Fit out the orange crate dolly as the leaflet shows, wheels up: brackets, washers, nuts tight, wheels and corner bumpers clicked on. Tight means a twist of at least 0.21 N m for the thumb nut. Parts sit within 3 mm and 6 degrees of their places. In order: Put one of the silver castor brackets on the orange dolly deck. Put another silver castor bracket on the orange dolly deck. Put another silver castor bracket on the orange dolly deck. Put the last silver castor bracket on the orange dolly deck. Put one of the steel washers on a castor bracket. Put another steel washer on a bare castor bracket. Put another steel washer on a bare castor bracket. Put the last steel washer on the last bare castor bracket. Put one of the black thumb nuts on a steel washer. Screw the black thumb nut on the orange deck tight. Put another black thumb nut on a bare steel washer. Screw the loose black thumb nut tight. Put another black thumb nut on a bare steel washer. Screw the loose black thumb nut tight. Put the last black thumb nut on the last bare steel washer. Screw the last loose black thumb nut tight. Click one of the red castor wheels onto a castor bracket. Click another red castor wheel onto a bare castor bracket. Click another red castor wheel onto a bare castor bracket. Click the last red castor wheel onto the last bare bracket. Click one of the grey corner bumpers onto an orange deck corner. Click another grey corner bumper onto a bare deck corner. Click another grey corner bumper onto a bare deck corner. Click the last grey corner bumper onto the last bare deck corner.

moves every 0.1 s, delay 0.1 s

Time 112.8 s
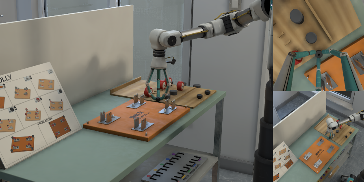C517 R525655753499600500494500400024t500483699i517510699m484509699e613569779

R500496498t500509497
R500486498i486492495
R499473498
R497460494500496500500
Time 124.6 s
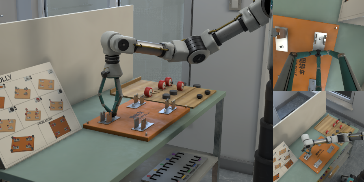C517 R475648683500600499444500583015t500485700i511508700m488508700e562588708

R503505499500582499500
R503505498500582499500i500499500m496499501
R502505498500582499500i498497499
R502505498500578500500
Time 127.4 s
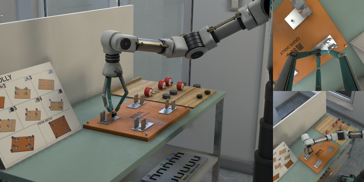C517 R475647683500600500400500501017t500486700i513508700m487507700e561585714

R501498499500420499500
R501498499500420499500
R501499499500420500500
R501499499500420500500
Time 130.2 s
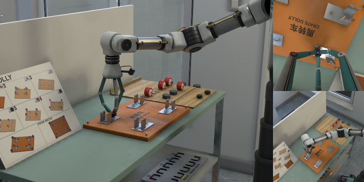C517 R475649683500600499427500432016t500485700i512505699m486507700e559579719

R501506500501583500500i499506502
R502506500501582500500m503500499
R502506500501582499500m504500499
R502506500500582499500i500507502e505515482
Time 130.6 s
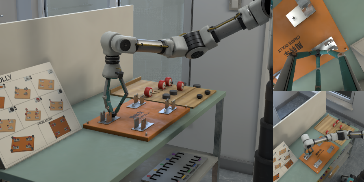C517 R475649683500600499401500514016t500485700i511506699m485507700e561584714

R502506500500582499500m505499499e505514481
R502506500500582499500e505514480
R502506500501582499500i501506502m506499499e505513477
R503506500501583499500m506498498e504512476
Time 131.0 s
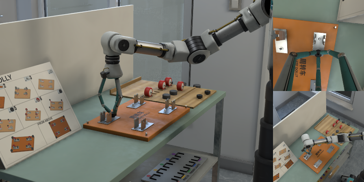C517 R475649683499600499448500585017t500485700i511507699m485508700e562589708

R503506500500583499500i502506502m507498498
R503506499500582499500m507497498
R503506499500582499500
R503506499500578499500m507496498
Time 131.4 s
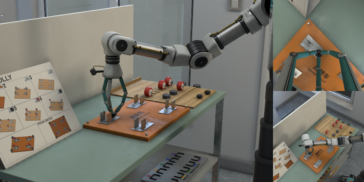C517 R475649683499600499533501594017t500486700i512508699m486509700e564592701

R503506499500558499500
R503506499500534499500i501503502m507495498
Ri501503502
Ri501502502m506496497
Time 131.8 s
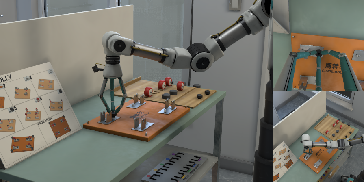C517 R475649683499600500580501560017t500486700i512509699m487508700e565594693

Ri501502502
hold
Ri501501502
R502505499e500500504
R502500499
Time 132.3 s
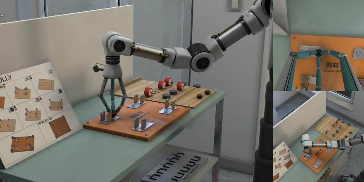C517 R475649683499600500581500558017t500486700i512509699m487507699e564594693

R502496500500497499500i501501502m506496498
R502495499500477499500i502500502m498501501
R502495499500453500500m495503502
R501496499499434500500i500499500e497494525
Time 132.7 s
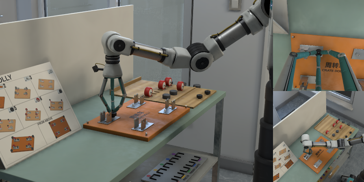C517 R475648683500600501578500563013t500486700i513509701m492504698e564593694

R501498500499425500500i499499498e497492528
R501499500499421500500
R501499500500420500500i499499499
R502499499500420500500
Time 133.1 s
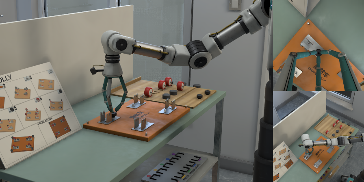C517 R475648683500600500513500599016t500486700i513508700m488507699e564592702

R501498498500420500500e495485525
R501498499500420500500
R501499500500420499500
R501499499499420499500
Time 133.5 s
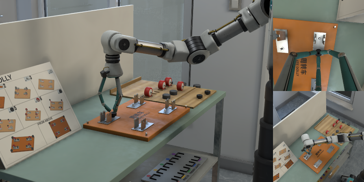C517 R475648683500600500431499573015t500486700i512507700m488507699e562588710

R501499499499420499500
R501499499499420500500
R501499499500420500500
R501499499500420500500e494482515
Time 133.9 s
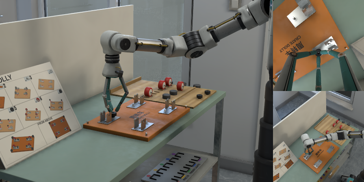C517 R475648683500600500400500493015t500486700i512507700m488507699e561583715

R501499499500420500500
R501498499500420500500
R501498499500420500500
R501498498500419500500
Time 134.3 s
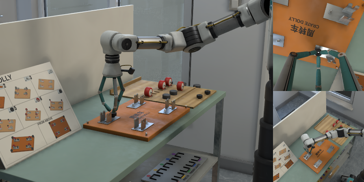C517 R475648683500600500442500419015t500486699i512507700m488507699e559578720

R501498499500419500500
R501499499500420500500
R501499499500420500500
R501499499500420500500e495484506
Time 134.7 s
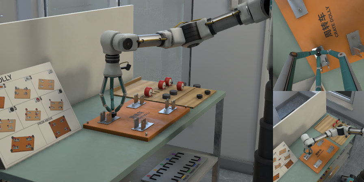C517 R475648683500600500526500403015t500486700i512507700m488507699e558574723

R501499499500420500500
R501499499500420500500
R501500499500424500500
R501504499500444500500
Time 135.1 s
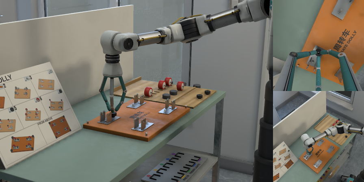C517 R475648683500600500591500459015t500486699i512507700m488507699e557569725

R501509499500471500500
R501508499500511500500
R501506498500544500500
R501506498500566500500e502511494
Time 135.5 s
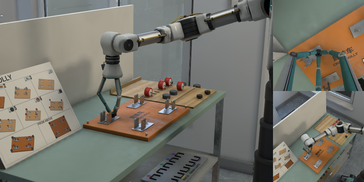C517 R475649683500600500600500494015t500486700i512506699m489507699e557569725

R501506498500576500500m498500501
R501505498500580500500i500501501m498499501
R501505498500581500500
R501505499500582500500i500502501m497499501
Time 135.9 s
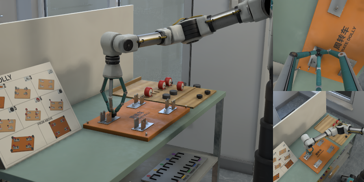C517 R475649683500600500573500432015t500486700i513506699m489508699e557571724

R501506499500582500500m497499502
R501505499500582500500i500503502m496500502e504515491
R501505499500582500500m496500502e504515491
R501506499500582499500i500504502
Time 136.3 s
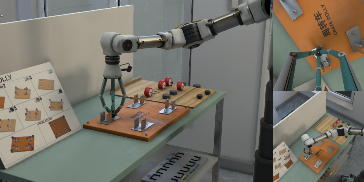C517 R475649683500600500494500400015t500485700i513505699m489507699e559576721

R501506499500583499500m495501502
R501506499501583499500i500505502
R502506499501582499500
R502506499501582500500i501506502m495502502
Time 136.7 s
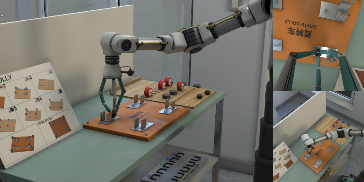C517 R475649683500600499419500442015t500485700i512505699m488506699e560580718

R502506500500582500500i501507502e506518485
R502506500500582500500e505516484
R502506500500582499500e505515482
R502506500500583499500i503507502e504514480
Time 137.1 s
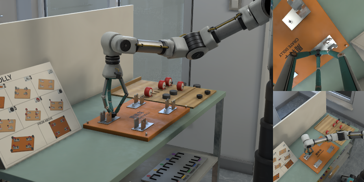C517 R475649683499600500403499526015t500485700i511506699m487507699e561585713

R502506500500583499500
R502506500500583499500i504507502m497501502
R502506500500582499500
R503507500500582499500i505506501
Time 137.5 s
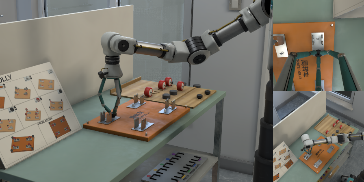C517 R475649683499600500459500591016t500486700i510507699m487508699e563589706

R503506499500582500500i502499500e505511475
R503506498500582500500i499495499e504510475
R503506499500578500500i498495499e503508477
R502506499500558500500
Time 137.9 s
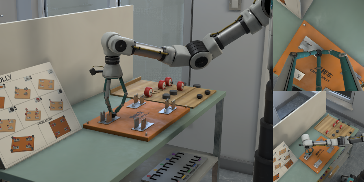C517 R475649683500600499554501584017t500486700i514509700m488507699e564593696

Rm495500503
hold
Ri498499499
Rm494500503
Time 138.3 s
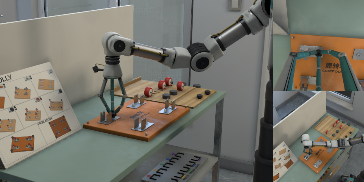C517 R475649683499600499581501558016t500486699i513508700m489508699e564593694

hold
R502505498
R502500498i498499499m493500503
R502496498501498500500
R502495498500478500500
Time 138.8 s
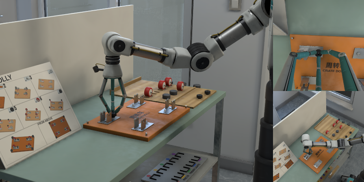C517 R475649683499600500582501557016t500486700i513508700m489507699e564593694

R502495498500455500500
R501496499500437500500i501500501m502500499e497493523
R501498500500428500500m505500498e496491527
R501499500500425500500
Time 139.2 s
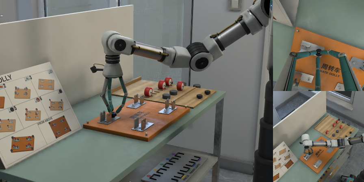C517 R475648683500600500547500588018t500486700i512507699m484507701e564592699

R501499500500424500500
R502499499500424500500
R501499499500424500500
R501498499499423500500e495486523
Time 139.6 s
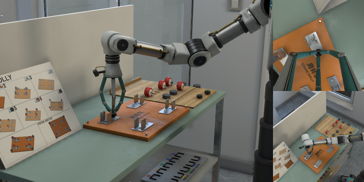C517 R475648683500600500476500597016t500486700i513507700m487507700e563590705

R501499499499423499500
R501499499500423500500
R501499499500424500500
R501498499500424500500e495483518
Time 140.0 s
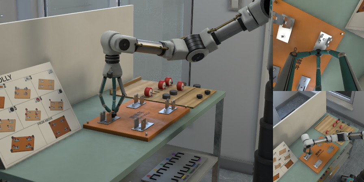C517 R475648683500600500411500546016t500486700i513507700m487507700e562586712

R501498499500424499500
R501498499500423500500
R501499499500423500500
R501499499500423500500
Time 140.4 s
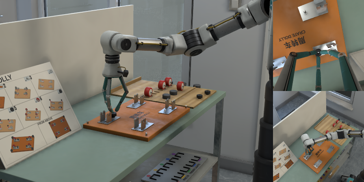C517 R475648683500600500406500465016t500486699i513507700m487507700e560581717

R502499499500423499500
R501499499500423499500
R501499498500423500500
R501498499500424500500e495483509
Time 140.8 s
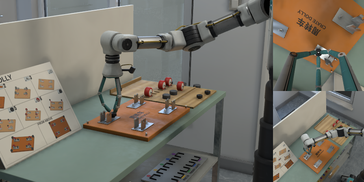C517 R475648683500600500464500407016t500486699i513507700m487507700e559577721

R501499499500424500500
R501498500500424500500
R501499499500423500500
R501498499500423500500
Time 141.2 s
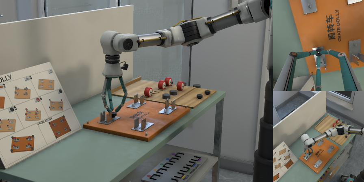C517 R475648683500600500546500411016t500486699i513507700m487507700e558572724

R501500499500427500500
R501504499500447500500
R501509499500473500500
R501509499500509500500
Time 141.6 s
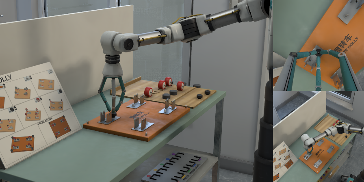C517 R475648683500600500595500469016t500486699i513507700m487507700e557569725

R501506498500539500500
R501506498500559500500e502510494
R501505498500569500500i499502501m501499499e502511494
R501505499500573500500e503512494
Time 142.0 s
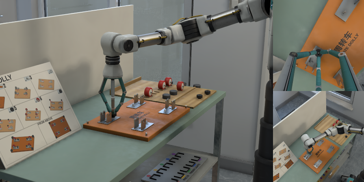C517 R475649683500600500585500448016t500486700i513506699m487508700e557571724

R501505499500574500500e503514493
R501505499500574500500i499503502m501498500
R501505498500574500500
R501505499500574500500i499504502m502498500
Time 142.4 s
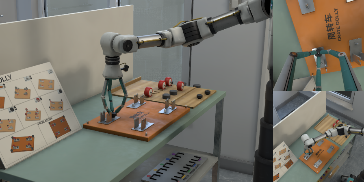C517 R475649683500600500523500403016t500486699i513506698m487508699e558574722

R501505499500574500500
R501505499500574500500
R501505499501574500500i499505502
R501505499501574500500e504514489
